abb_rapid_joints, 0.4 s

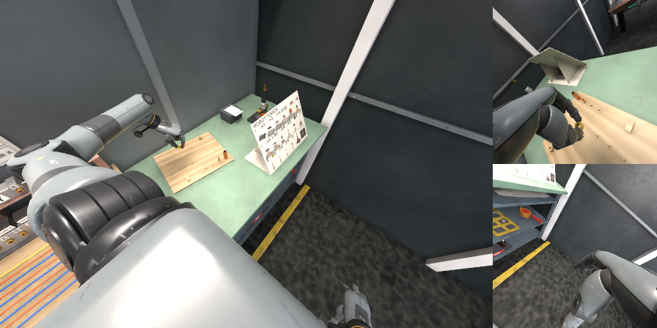R joints -48 17 -27 123 -22 -39 29, 287 -200 833, 0 1 -100, 100 0 0, 96, tips 17 -13 122, 29 106 123, 6 107 125, -18 107 121. L joints -29 72 22 75 113 -68 -76, 330 662 980, 0 2 -100, -81 58 1, 1, tips 16 -34 123, 25 -60 125, 6 -44 68, -13 -41 61. Torso joints 796. Base. Head 40 52. Camera 107 49 1545, 48 40 -78, 64 -77 0
T_ROB_R: MoveAbsJ [-47.8,16.6,-27.3,122.8,-21.6,-38.7,29.4], vmax, fine, tool0;
T_ROB_R: g_MoveTo 96.0;
T_ROB_R: Set_thumb [16.8,-12.8,121.9];
T_ROB_R: Set_index [29.1,106.0,123.5];
T_ROB_R: Set_middle [5.6,107.1,124.6];
T_ROB_R: Set_ring [-18.0,106.9,121.1];
T_ROB_L: MoveAbsJ [-28.7,72.1,22.5,75.0,113.4,-67.9,-75.8], vmax, fine, tool0;
T_ROB_L: g_MoveTo 1.4;
T_ROB_L: Set_thumb [16.0,-33.8,123.5];
T_ROB_L: Set_index [24.6,-59.5,124.9];
T_ROB_L: Set_middle [5.6,-43.8,68.5];
T_ROB_L: Set_ring [-13.3,-41.2,61.4];
Set_torso [796.4];
Set_base [0.0,0.0,0.0];
Set_head [40.0,51.6];

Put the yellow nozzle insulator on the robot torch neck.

T_ROB_R: MoveAbsJ [-47.9,16.7,-27.3,123.1,-21.6,-38.8,29.4], vmax, fine, tool0;
T_ROB_R: Set_thumb [16.8,-12.7,121.9];
T_ROB_R: Set_index [29.1,105.9,123.5];
T_ROB_R: Set_middle [5.6,107.0,124.6];
T_ROB_R: Set_ring [-18.0,106.8,121.1];
T_ROB_L: MoveAbsJ [-28.5,80.3,28.3,79.2,119.1,-82.5,-80.4], vmax, fine, tool0;
T_ROB_L: g_MoveTo 0.0;
T_ROB_L: Set_thumb [17.4,-40.1,121.9];
T_ROB_L: Set_index [23.6,-53.8,123.1];
T_ROB_L: Set_middle [5.6,-43.9,68.4];
T_ROB_L: Set_ring [-13.2,-41.3,61.3];
Set_torso [795.1];
